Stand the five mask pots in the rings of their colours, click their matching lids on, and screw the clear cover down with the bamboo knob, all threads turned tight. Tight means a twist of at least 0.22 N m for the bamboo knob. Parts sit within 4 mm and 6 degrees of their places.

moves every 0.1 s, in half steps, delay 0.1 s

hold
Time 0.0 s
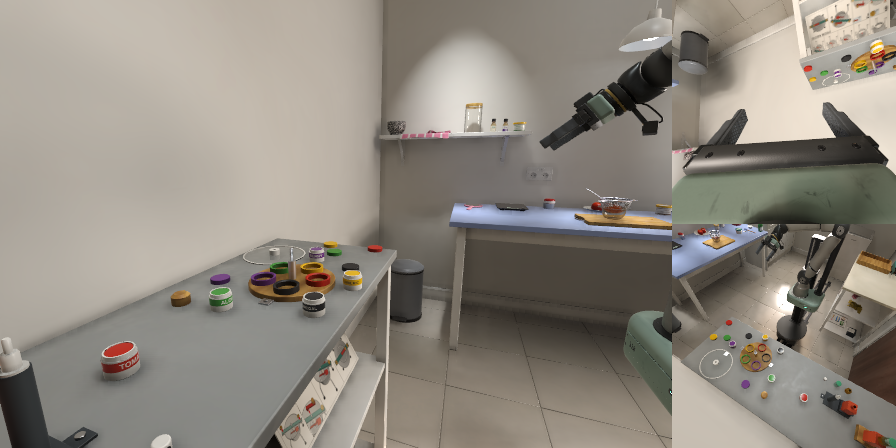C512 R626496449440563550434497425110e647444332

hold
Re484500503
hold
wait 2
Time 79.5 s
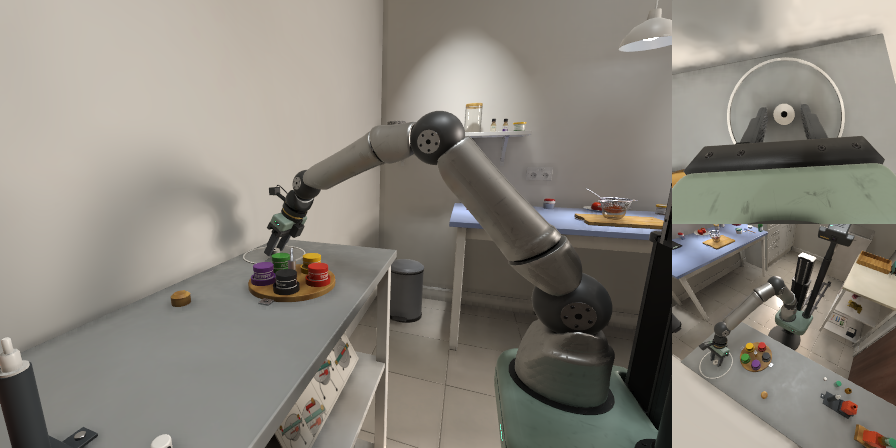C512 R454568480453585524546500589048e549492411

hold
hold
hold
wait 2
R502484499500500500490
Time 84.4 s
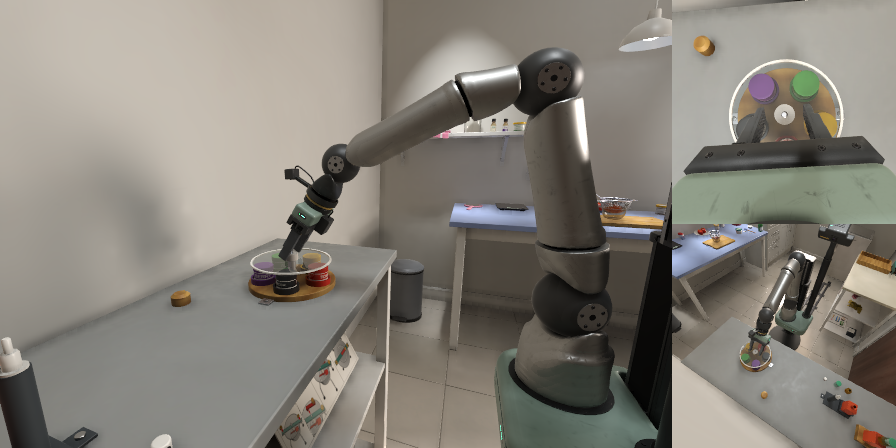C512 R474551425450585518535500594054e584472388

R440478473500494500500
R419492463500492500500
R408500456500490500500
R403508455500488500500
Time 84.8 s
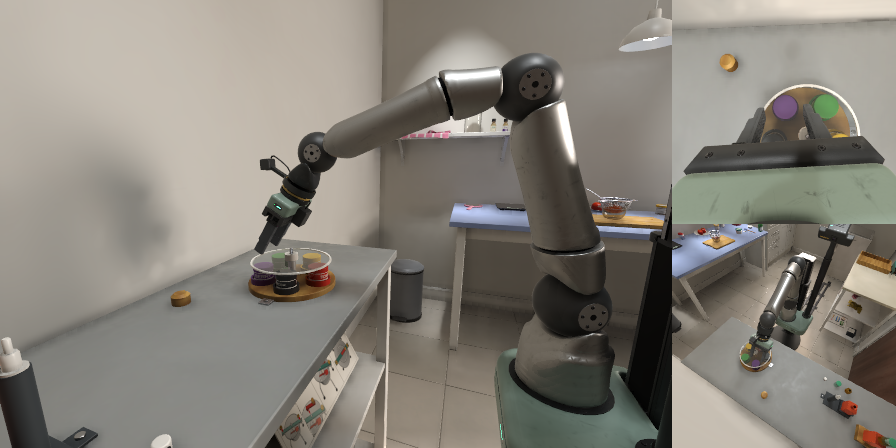C512 R457548418450585515529500596054e572476387

R403512455498488501500
R401516454500488503500
R403520455501488502500
R409526457500490500500
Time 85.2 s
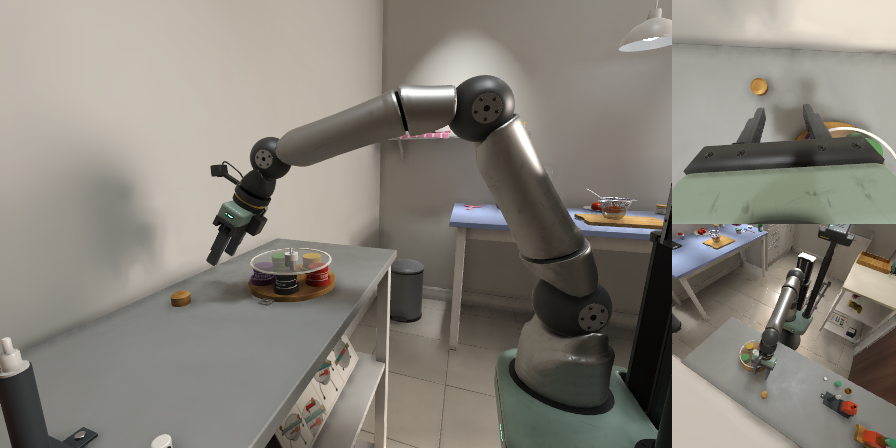C512 R435552408448585511520500598054e553485386

R419530463498492501500
R442528472500494503500
R466526483501496502500
R487514493
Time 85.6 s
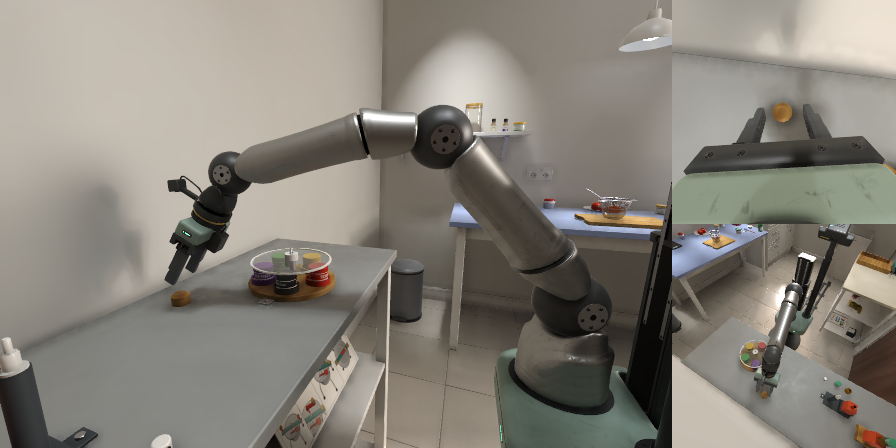C512 R422558402448585508515500599054e541494386

hold
hold
hold
R498524501
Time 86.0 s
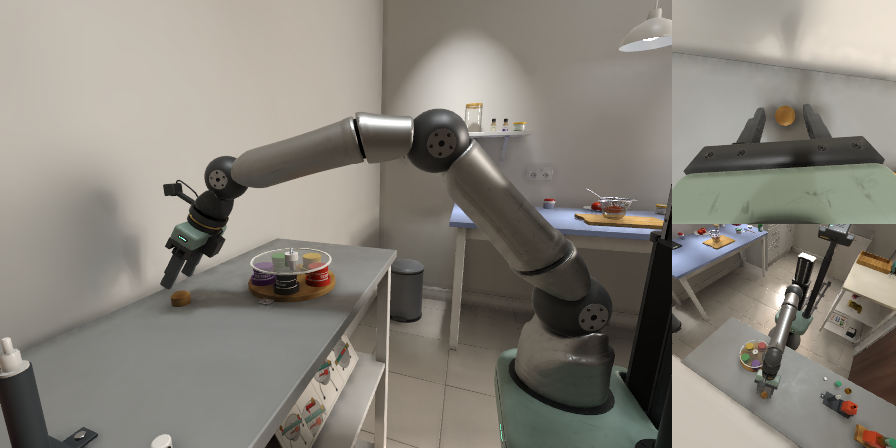C512 R422559401448585508515500599054e541494386

R498546501e492508493
R498548501
R502536499
R501520502
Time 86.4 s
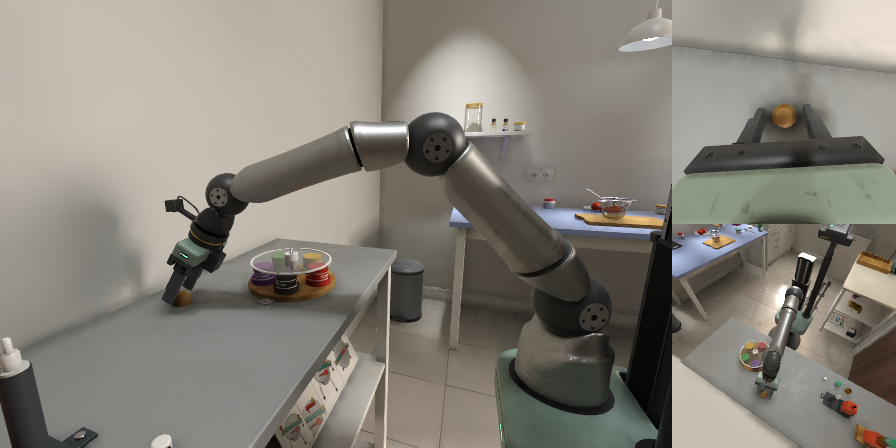C512 R421568401448585508515500599054e539496385

hold
R500500500
R500500500500500500473
hold
R500500500
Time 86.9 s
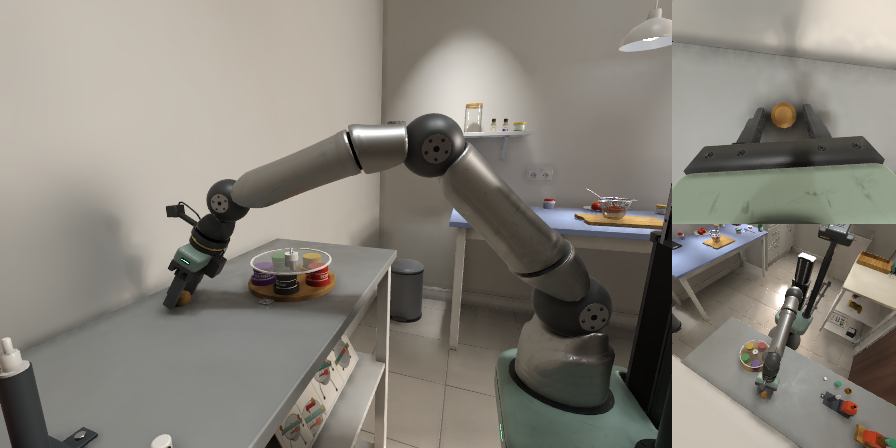C512 R421569402448585508515500599035e539496385

hold
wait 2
R503482500500500500490
R511462504
R534450517498498501500
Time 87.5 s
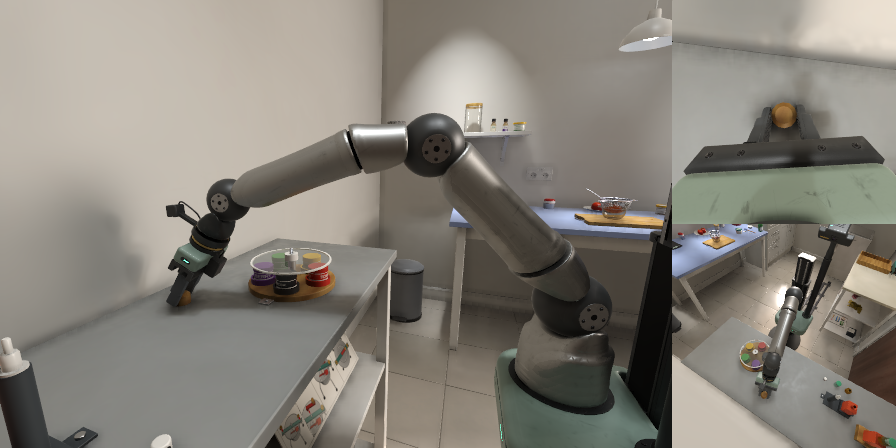C512 R422566402448585508515500599035e541495385

R558450528500496500500
R577450536500494500500
R585454539499494498500
R591456543499494498500
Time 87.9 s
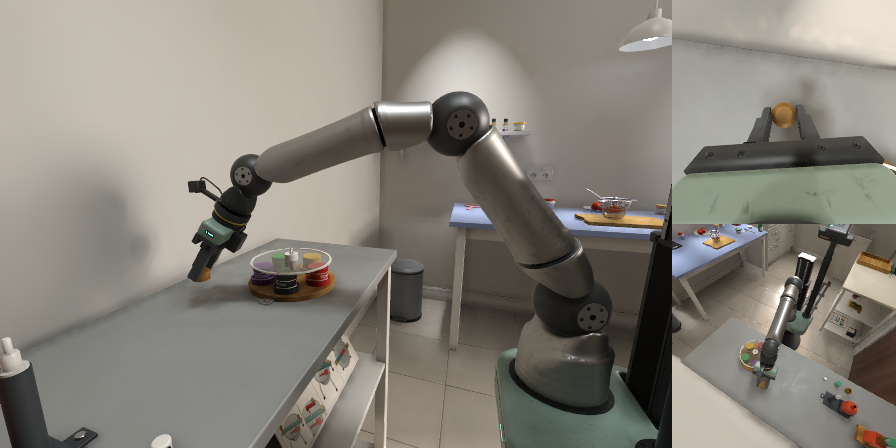C512 R436555408447584506512500599035e556483389

R592460542500492500500
R593464543500494500500
R593468543500494497500
R589474541500494497500
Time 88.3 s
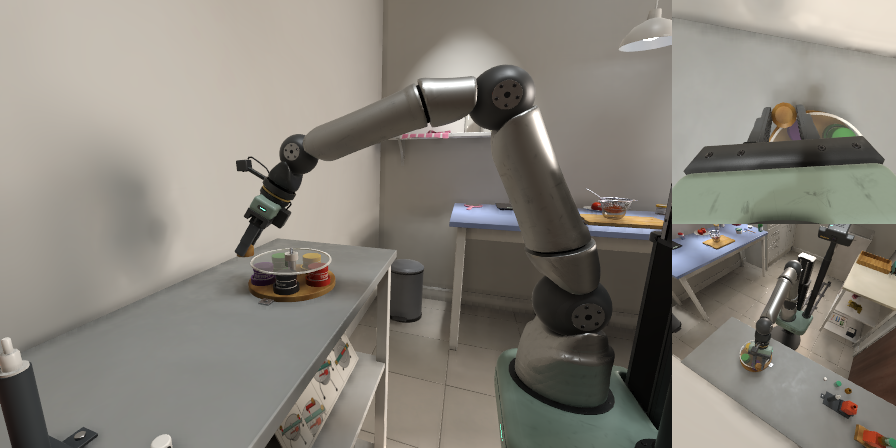C512 R456547417446584503507500600035e575475392

R584482541499496498500
R562498530500496500500
R541508519
R517508509
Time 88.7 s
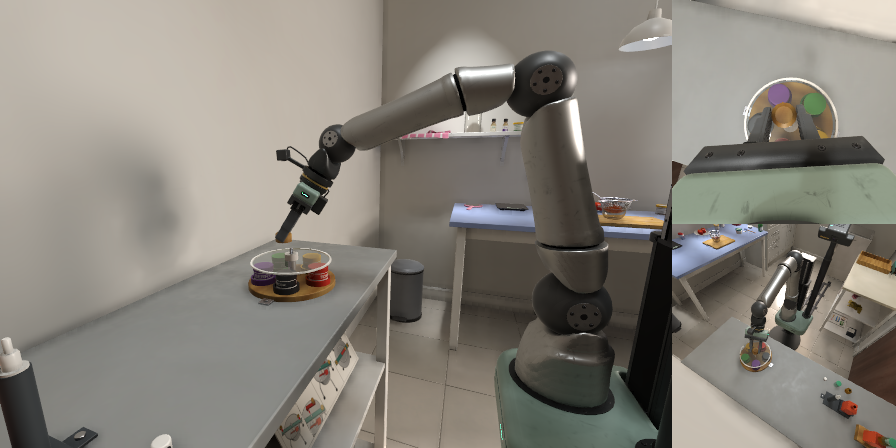C512 R472544425446584501503500600035e586472392

R505502503
hold
hold
R500512500
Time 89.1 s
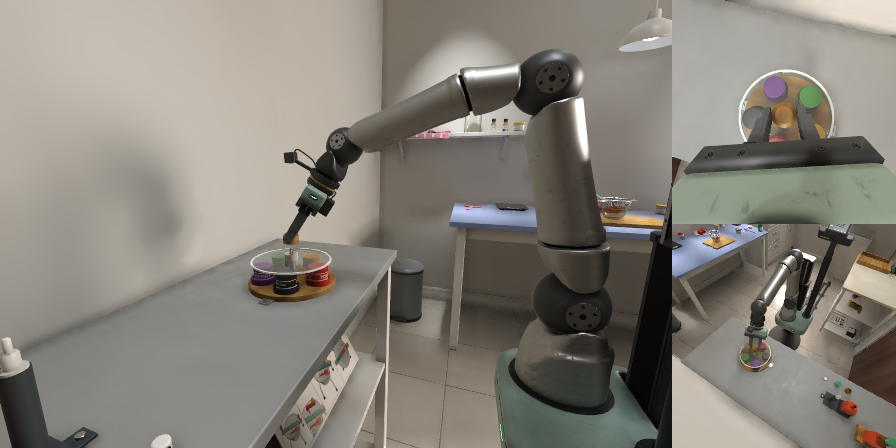C512 R474545426447585502503500600035e586472392

R500524500
R500526500
R500520500
R500512500
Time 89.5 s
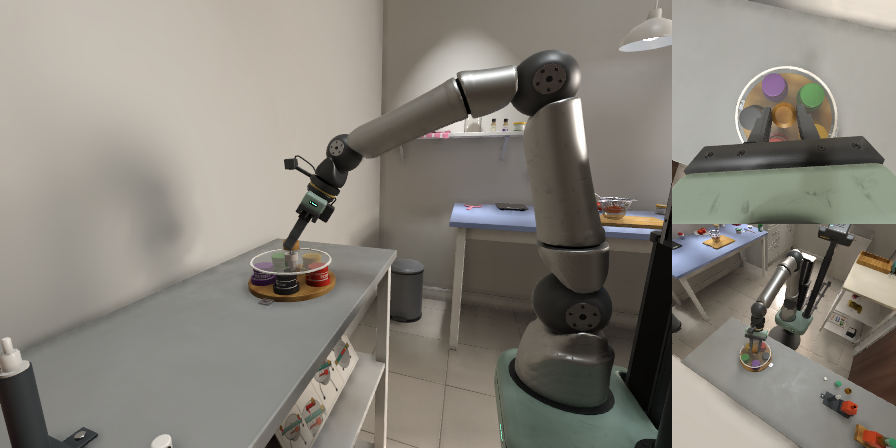C512 R474549426447585502503500600035e585472392

hold
hold
R498504501499518498500
R498502501499536498500
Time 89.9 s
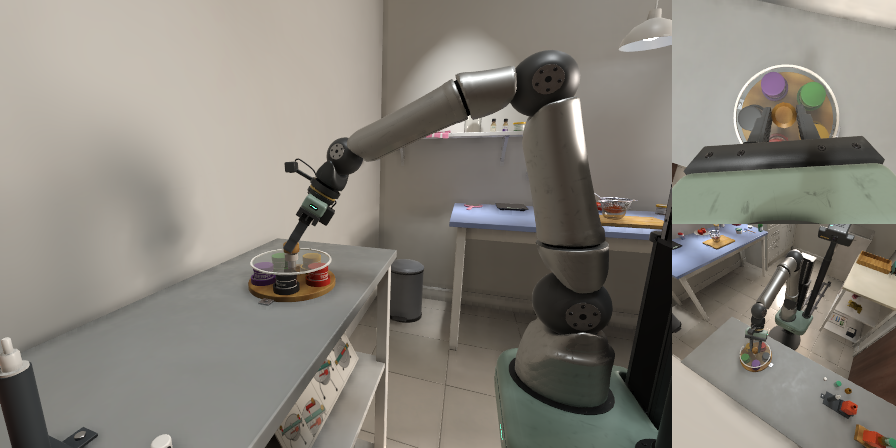C512 R474550426447585504509500600035e585472392

R500502503500540500500
R500502503500540500500
R500502503500538500500
R498502501500532500515
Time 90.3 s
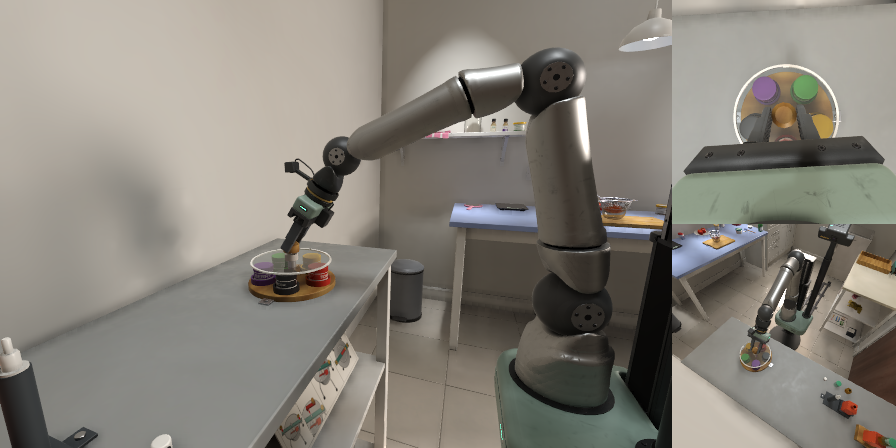C512 R474550426451585520538500593035e585472389

R498502501500520500500
hold
R500498500
R500498500503492497500
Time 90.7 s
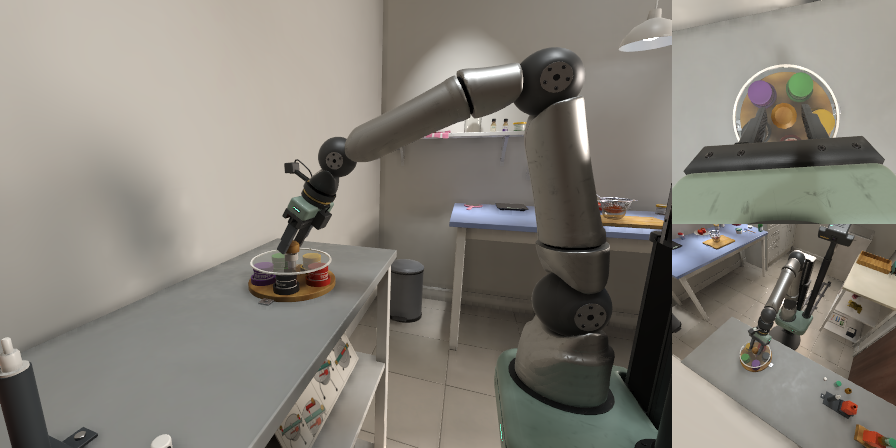C512 R474550426453585524546500589050e585472389

R500500500519460485500
R502502499536426474500
R502502499539410466500
R502502499534406460500
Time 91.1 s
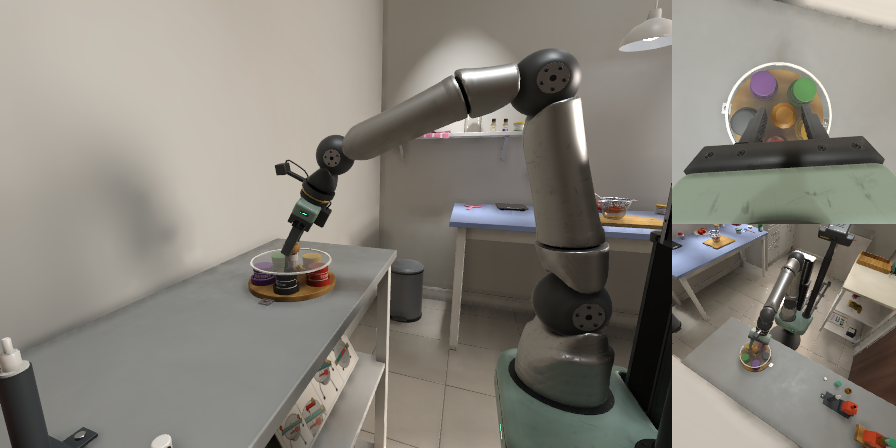C512 R474550426457588522498475597050e583472390

R502504499529404456500
R502504499525400457500
R502504499517398458500
R502504499512396460500
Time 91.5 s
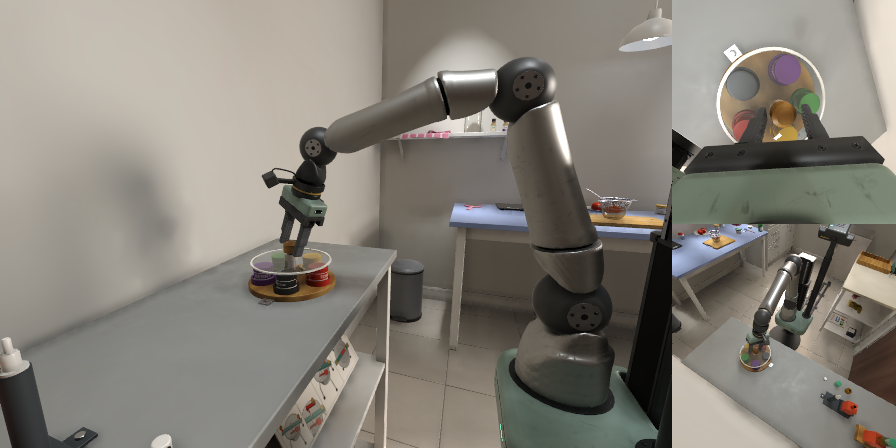C512 R475551426475596512426473561050e574475394

R502504499507396464500
R502502499502394468500
R502502499500394474500
R503504500499394480500e469518519
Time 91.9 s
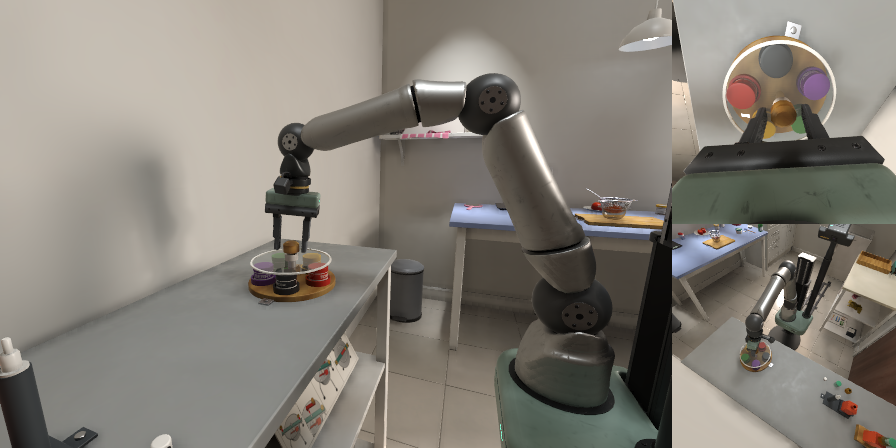C512 R475552425494600502401494486050e565480401

R502502499500394487500
R499500498498398494500
R501500502497420497500
R501500502500446500476
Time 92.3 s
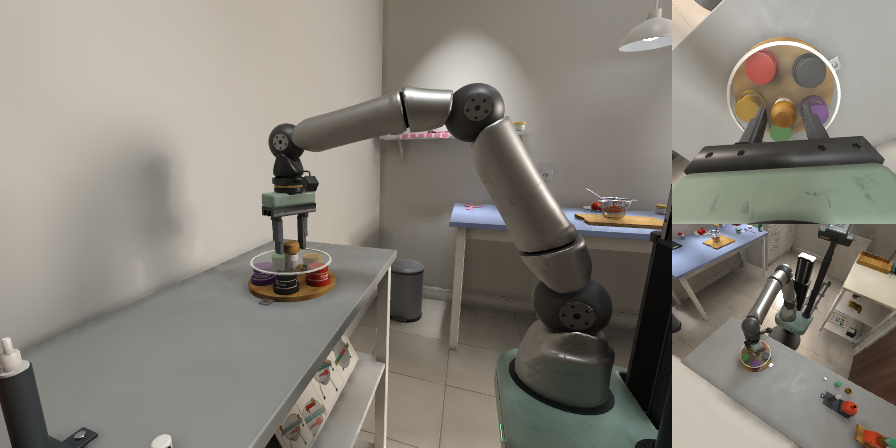C512 R475552426500600500435500424050e562482404

R500500500500474500500
hold
R500500500500500500500
R500500500500508500500
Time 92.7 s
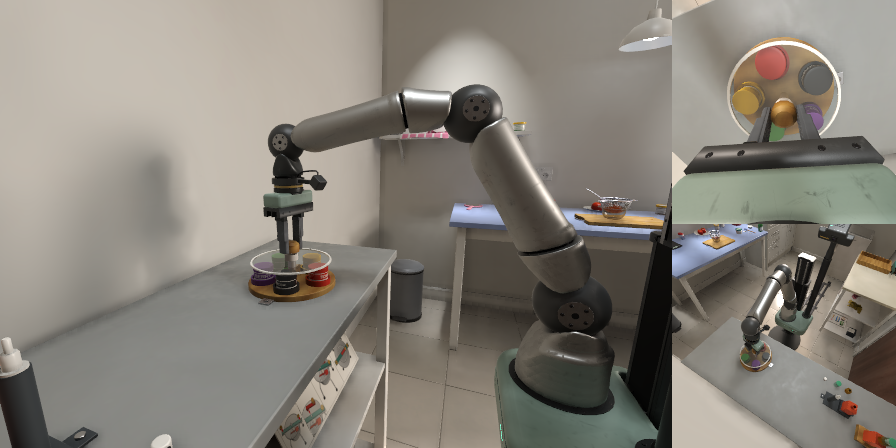C512 R475552425500600500445500417035e562482405

R500500500500550500500
R500500500500594500500
R500500500500612500500
R500500500500616500500
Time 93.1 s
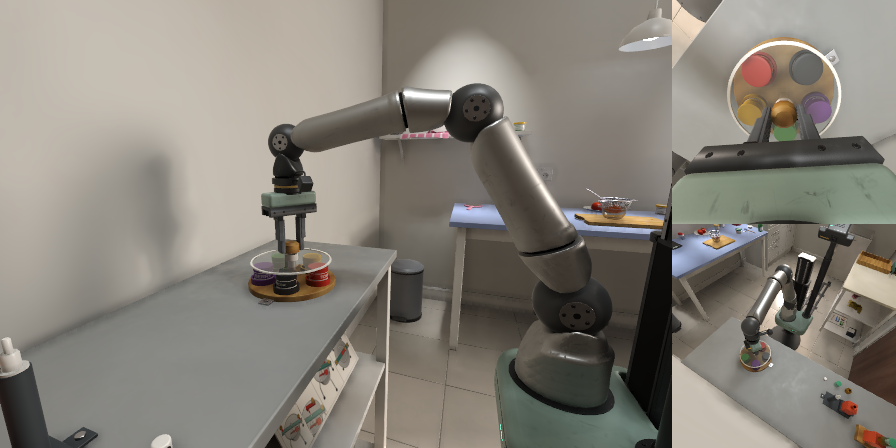C512 R475552425500600499408500462035e562482403

R500500500502616499500
R500500500502616499500
R500500500500616500500
R500500500500616500500
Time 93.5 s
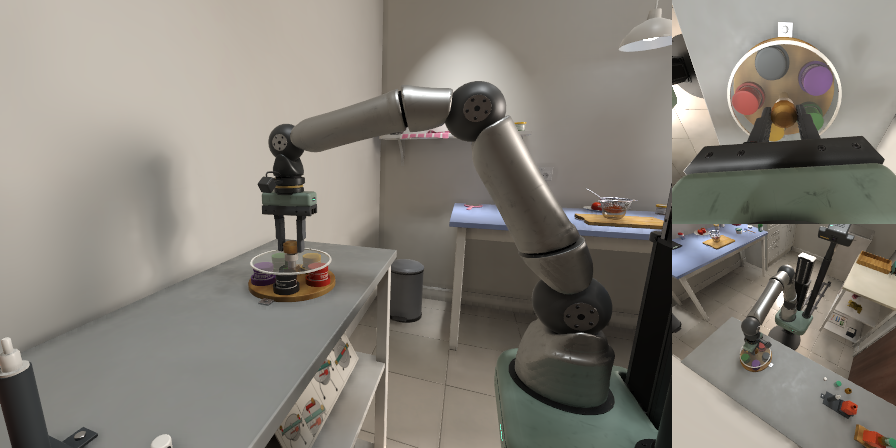C512 R475552425500600500412500547035e561482399

R500500500500618500500
R500500500500618500500
R500500500499616498500e491502479
R500498500499616498500
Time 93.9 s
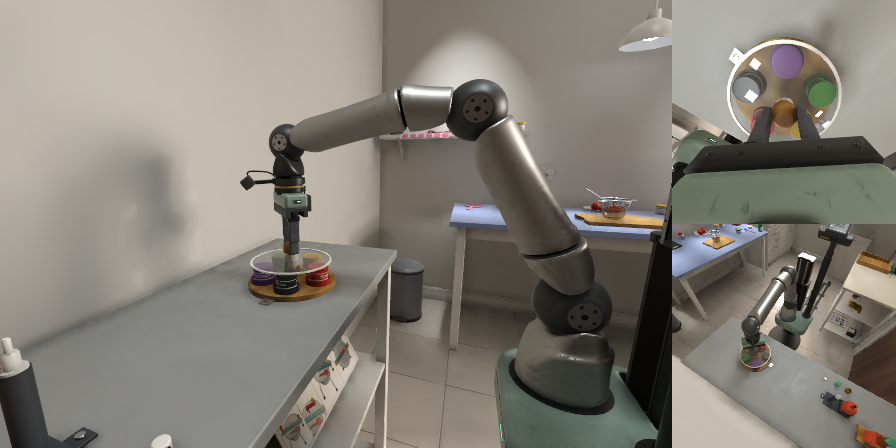C512 R475552425500600500482500598035e560482395

R500498500500616500500
R498498501500616500500
R498498501500618500500
R498498501500616500500
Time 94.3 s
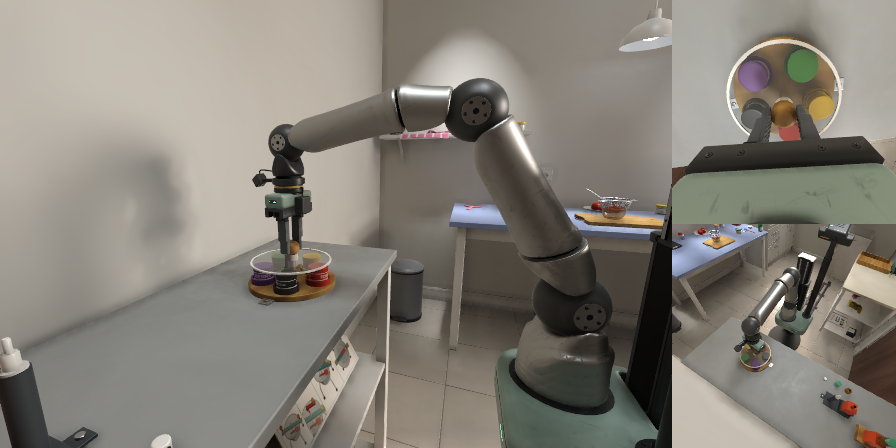C512 R475552425500600500565500576035e558482392

R498498501500616500500
R498498501500616500500
R498498501500616500500
R498498501502616499500
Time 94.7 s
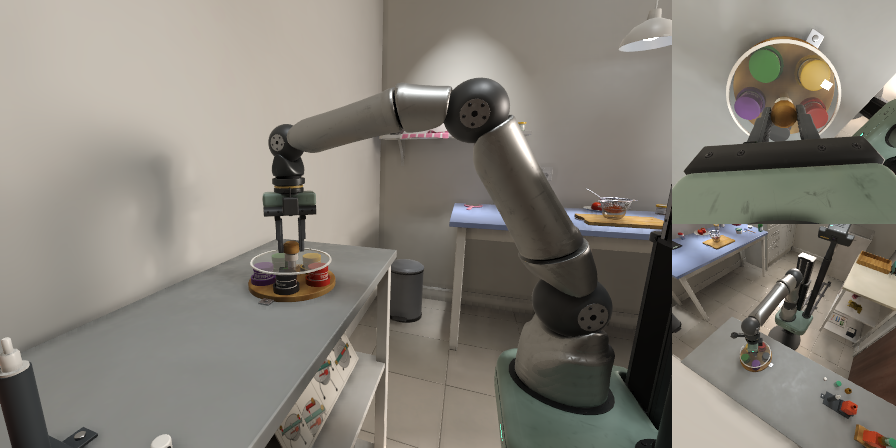C512 R475552425500600499600500497035e557483388

R500498500502618499500
R500498500500616500500e488508476
R500498500500616500500
R500498500500608500500
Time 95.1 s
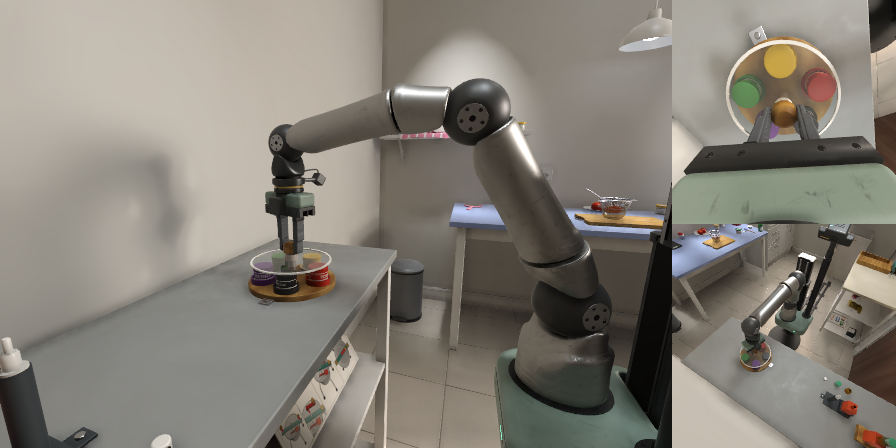C512 R475552425500600500561500420035e555484383

R500498500500568500500
hold
hold
hold
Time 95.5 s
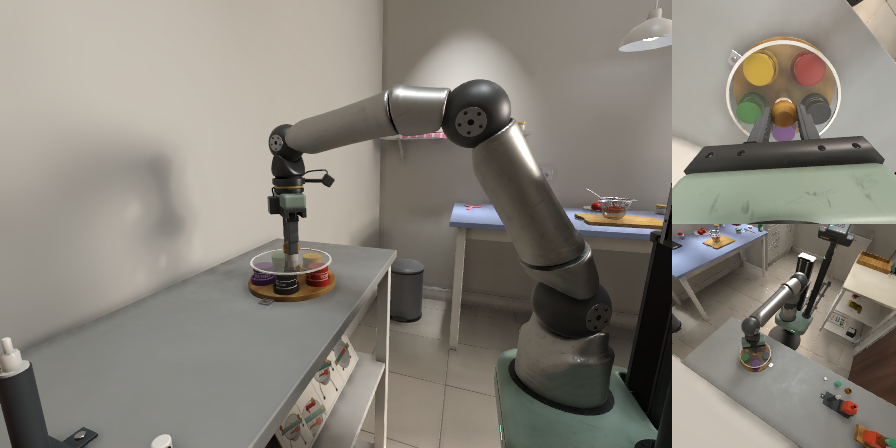C512 R475552425500600500534500406035e554485382

hold
hold
R500496500
hold
hold
R500496500500500500511
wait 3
R500502500500476500500
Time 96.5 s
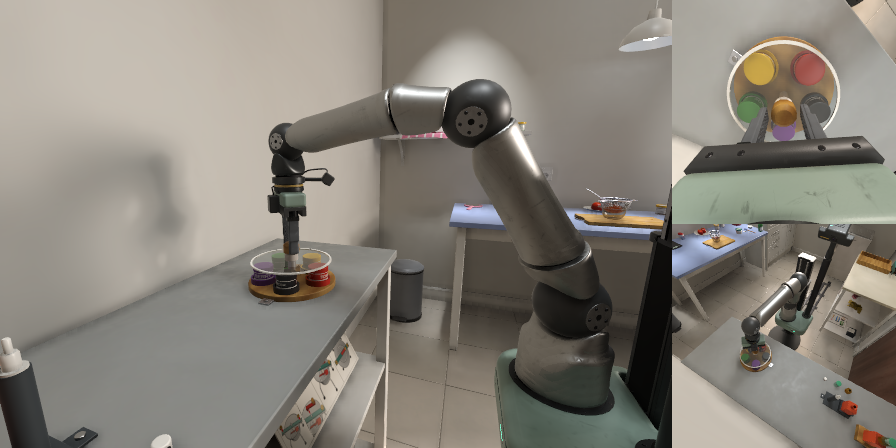C512 R475551425500600500534500406046e554485382

R500502500500432500500
R500500500500400500500
R500498500500392500500
R500498500500392500500
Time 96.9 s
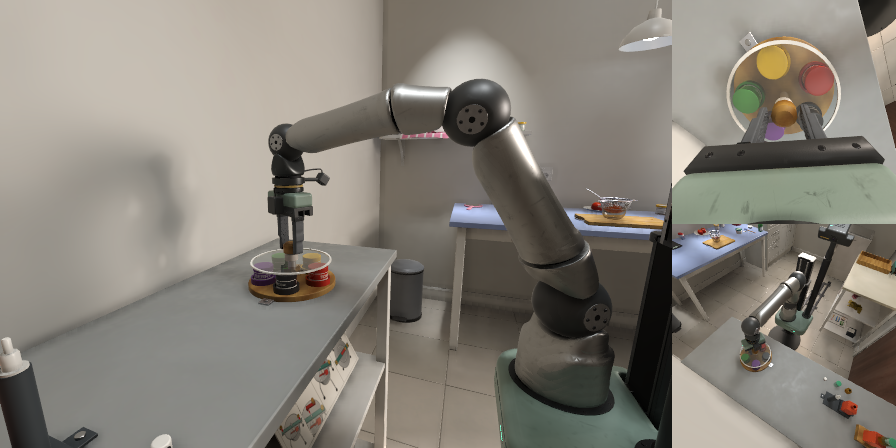C512 R475552425500600500579500438046e556484386

R500500500500390500500
R500502500500390500500
R500500500500392500500
R500500500500392500500
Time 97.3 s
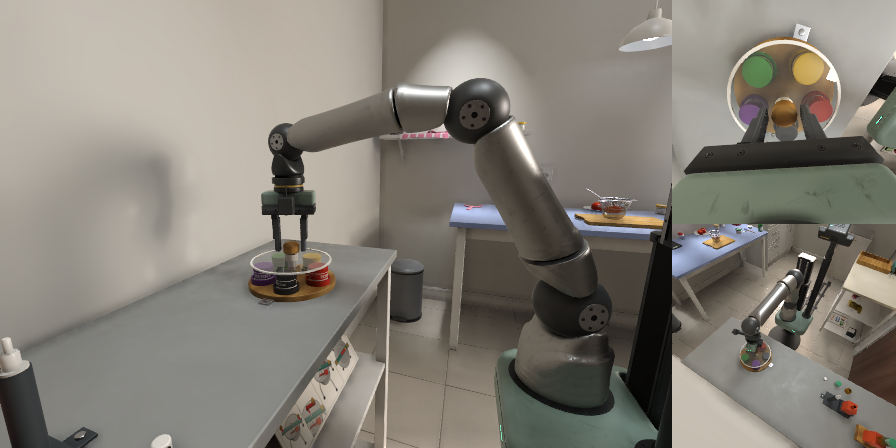C512 R475552426500600500598500517046e558483390

R500500500500390500500
R500500500500390500500
R500500500500392500500
R500500500500392500500
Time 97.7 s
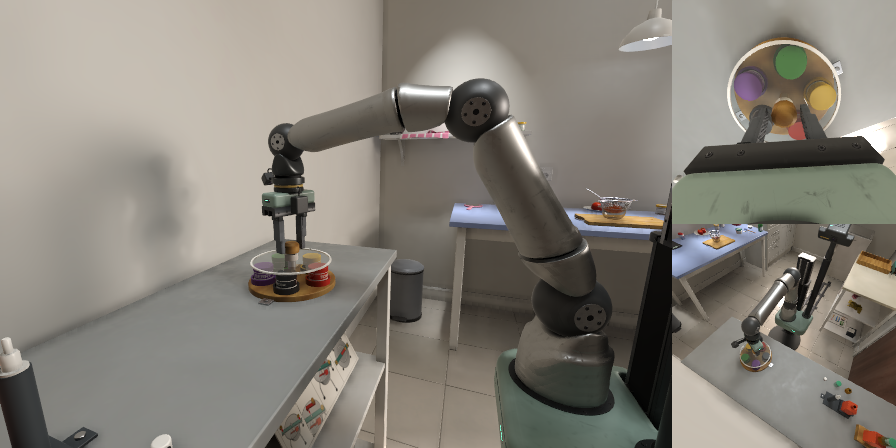C512 R475552425500600500553500585046e559482393

R500500500500390500500
R500500500500392500500
R500500500500392500500e502498509
R500500500500390500500
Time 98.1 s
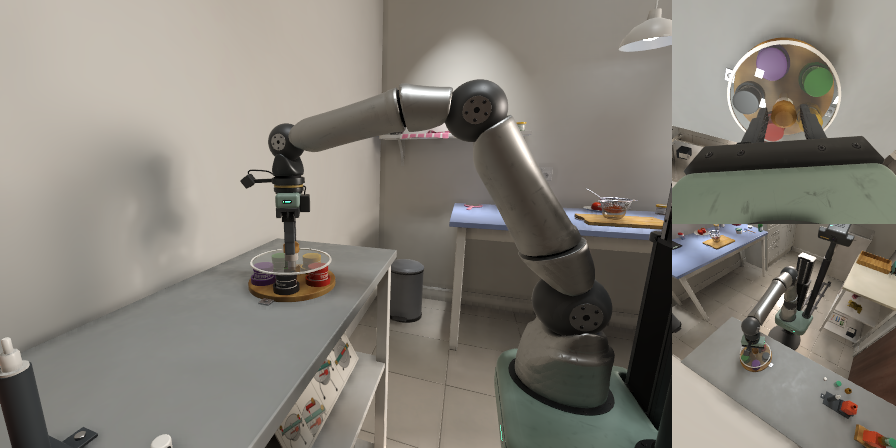C512 R475552426500600500473500596046e560482396

R500500500500390500500
R501500502500392500500
R500498500500392500500
R500500500500390500500
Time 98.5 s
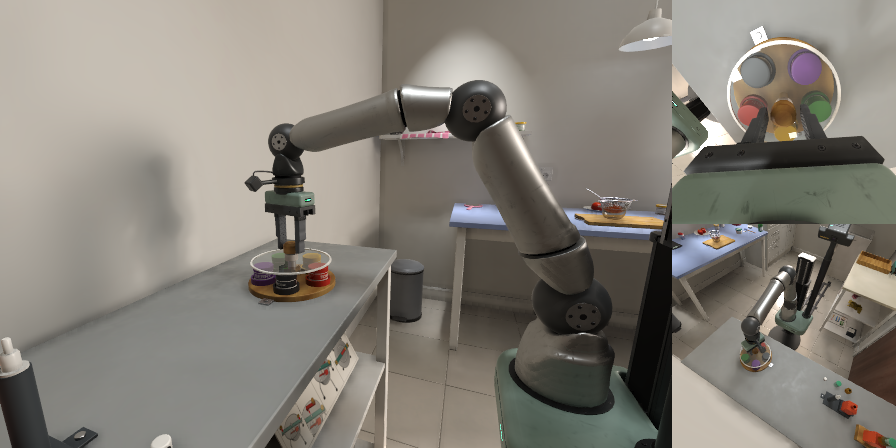C512 R475552426500600500411500545046e561482399

R500500500500390500500
R500500500500390500500
R499500498500390500500
R500500500500416500500
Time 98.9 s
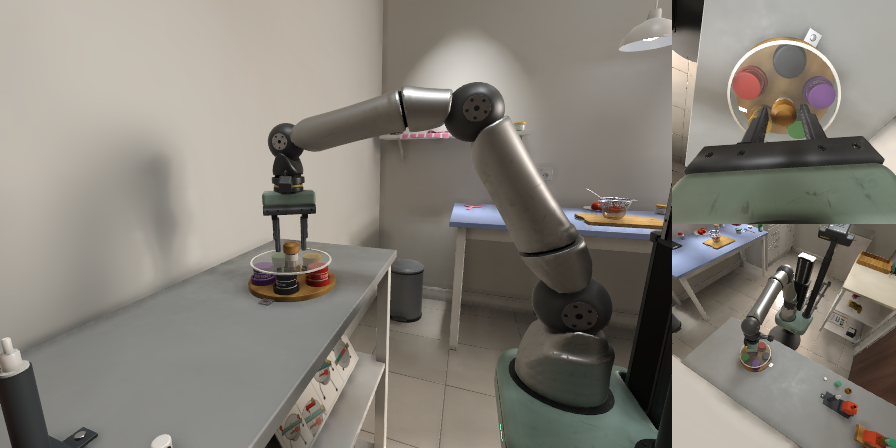C512 R475552426500600500407500463046e562482403

R500500500500462500500
hold
hold
R500500500500500500480
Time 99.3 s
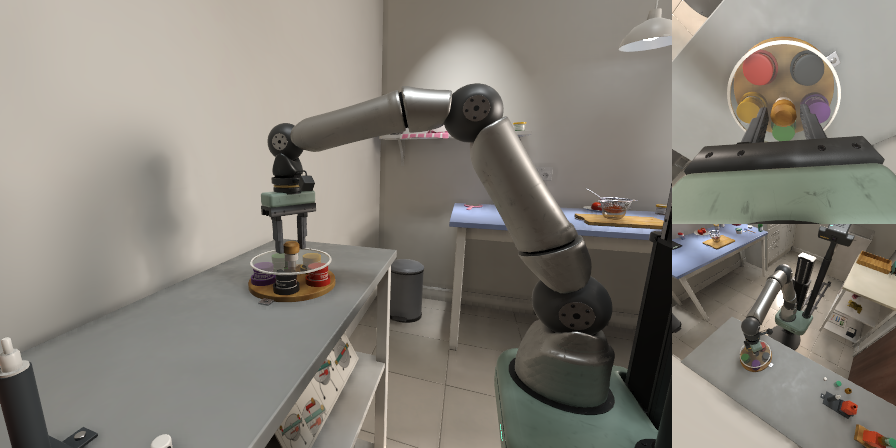C512 R475552425500600500421500439046e562482404

hold
hold
hold
R500500500498526501500
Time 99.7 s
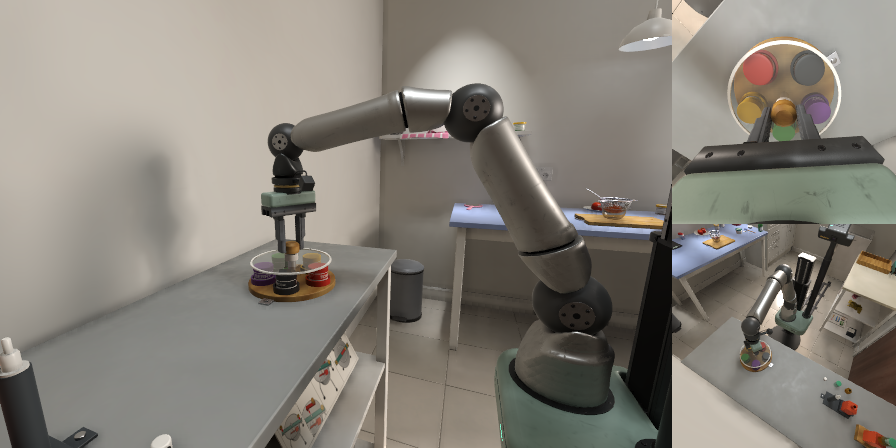C512 R475552426500600500421500439035e562482404

R500500500500570500500
R500500500500598500500
R499500498500608500500
R499500498500610500500
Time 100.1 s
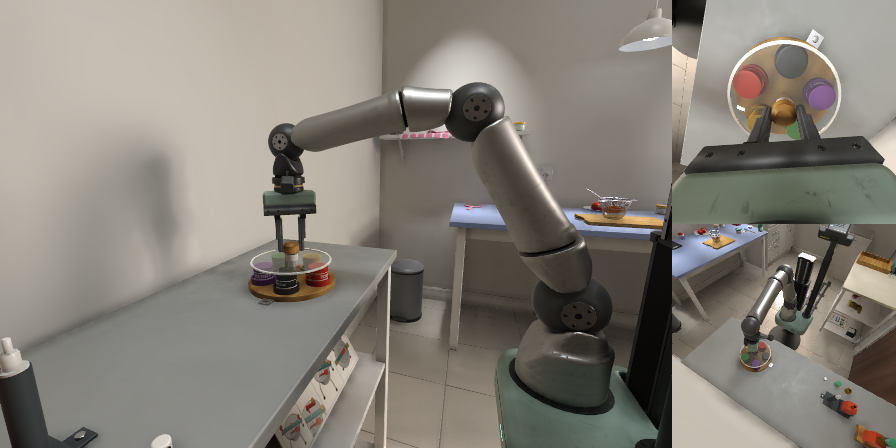C512 R475552426500600500400500500035e561482401

R499500498500608500500
R499500498500608500500
R499500498500610500500e492500478
R497500500500610500500
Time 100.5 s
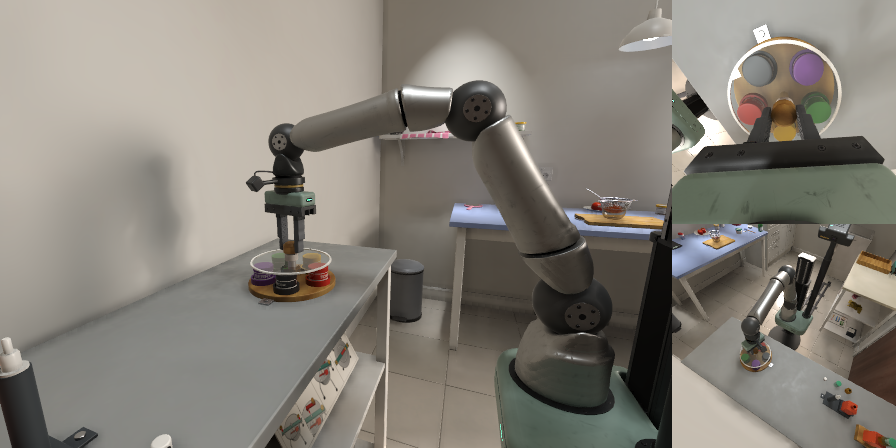C512 R475552426500600500433500575035e561482397

R497500500500608500500
R497500500500610500500
R497500500500610500500
R497500500500608500500
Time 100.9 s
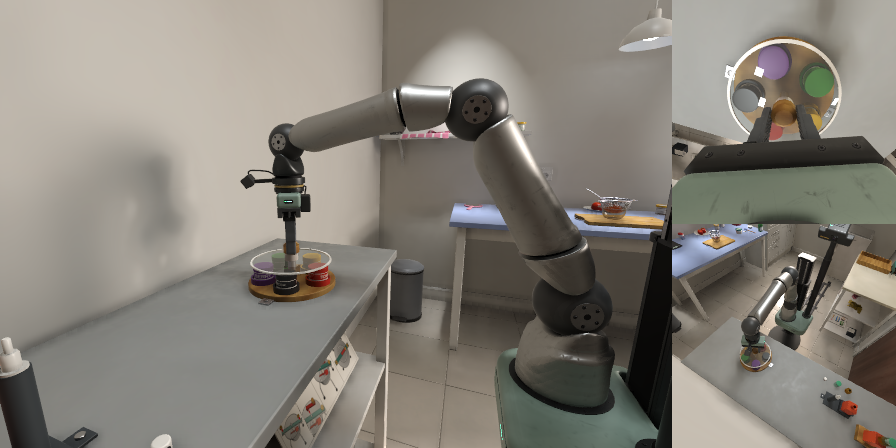C512 R475552425500600500511500599035e559482394

R497500500500608500500
R497500500500610500500
R498498501500610500500
R498498501500610500500
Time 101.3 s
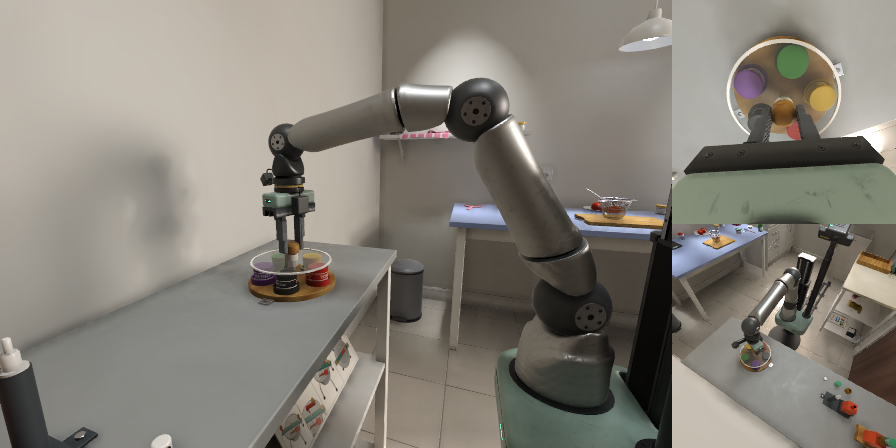C512 R475552425500600499581500559035e558482391

R498498501500610500500
R498498501502610499500
R498498501502610499500
R498498501502608499500
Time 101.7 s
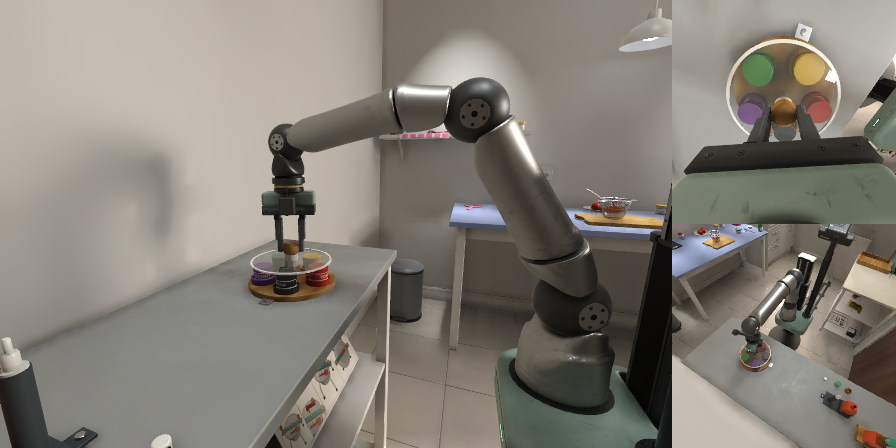C512 R475552425500600500598500479035e557483388

R498498501500608500500e488508476
R498498501500610500500
R498498501502610499500
R500498500500584500500
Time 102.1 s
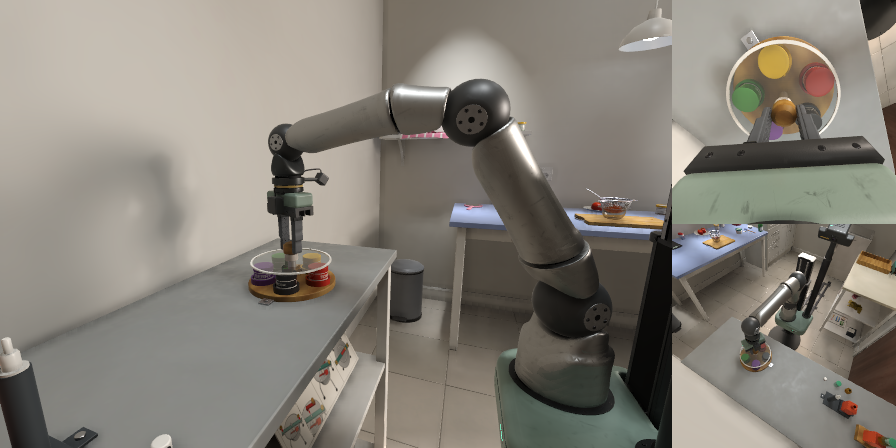C512 R475552425500600500550500414035e554484383

R500498500500540500500
hold
hold
R500498500500500500511
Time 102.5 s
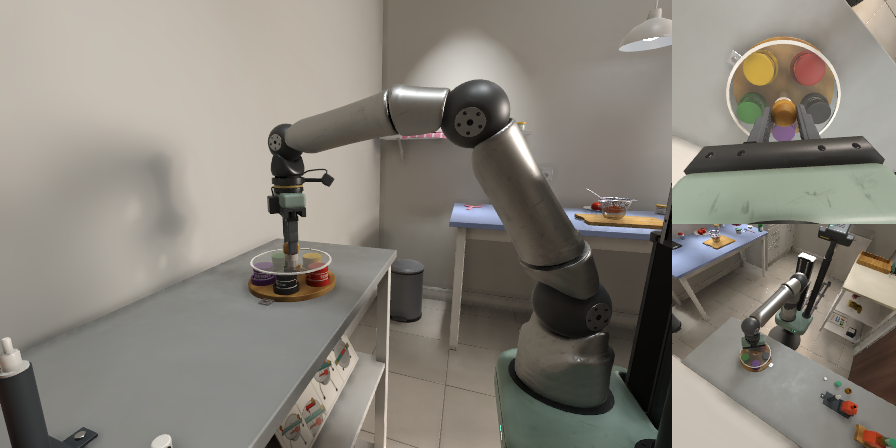C512 R475552425500600500534500406035e554485382

hold
R501500502500492500500
R501502502500454500500
R500500500500412500500
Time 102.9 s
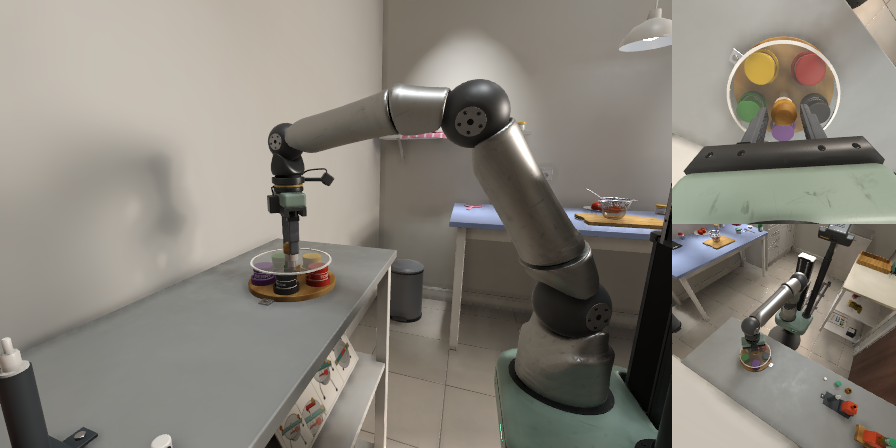C512 R475552426500600500548500412046e554484383

R499500498500394500500
R500500500500390500500
R501500502500390500500
R500500500500392500500
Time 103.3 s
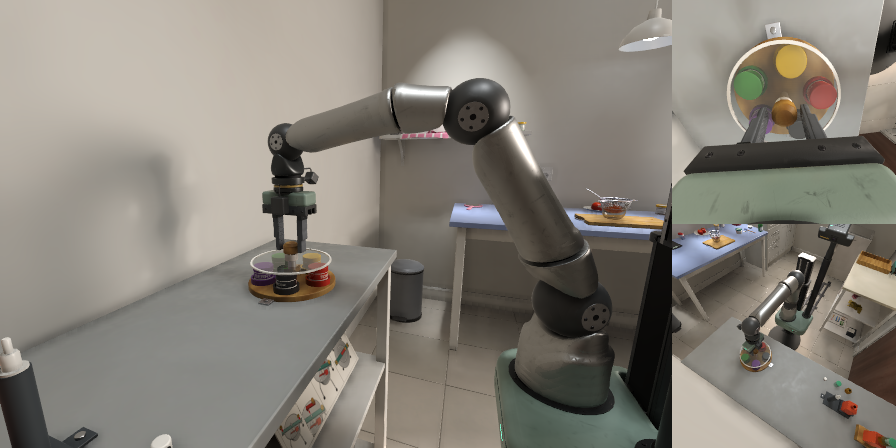C512 R475552426500600500597500476046e557483387

R500500500500392500500
R500500500500390500500
R500500500500390500500
R500500500500392500500
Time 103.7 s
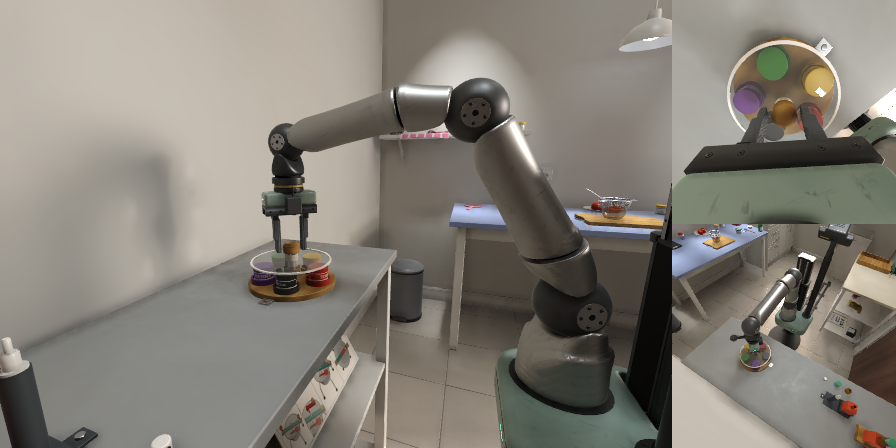C512 R475552426500600500583500556046e558482391

R500500500499392498500
R500500500499390498500
R500500500500390500500
R500500500498390501500
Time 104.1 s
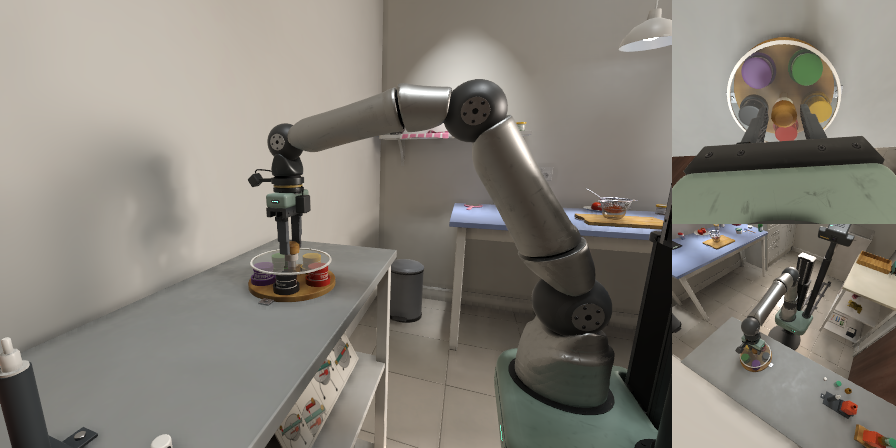C512 R475552426500600500514500599046e559482395

R500500500500392500500
R500500500500392500500
R500498500500390500500e503498507
R500500500500392500500
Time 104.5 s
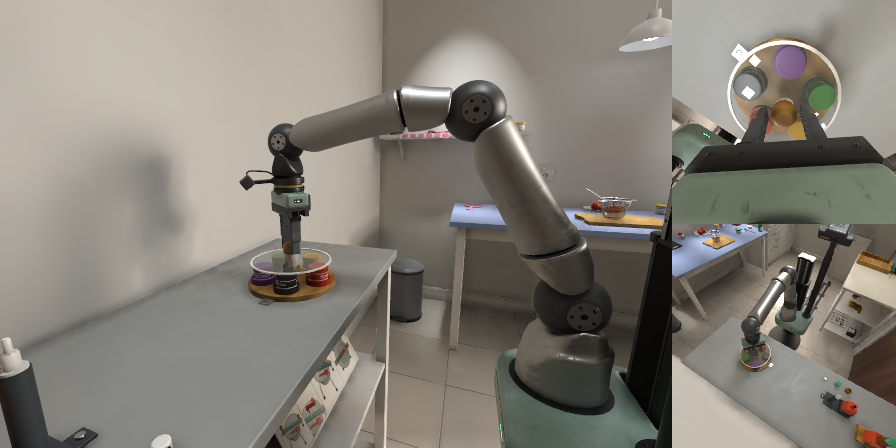C512 R475552426500600500436500577046e560482398

R500500500500392500500
R501500502500392500500
R500500500498390501500
R499500498498390501500
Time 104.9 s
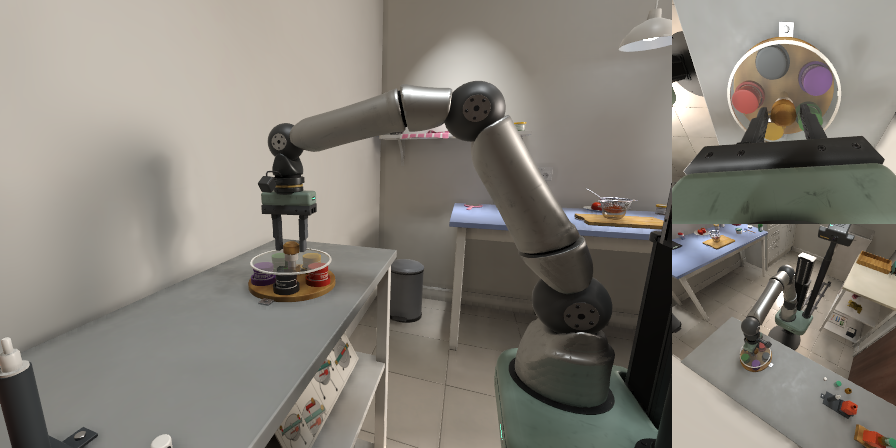C512 R475552425500600500400500504046e561482401

R500500500500392500500
R500500500500400500500
R500500500500436500500
hold
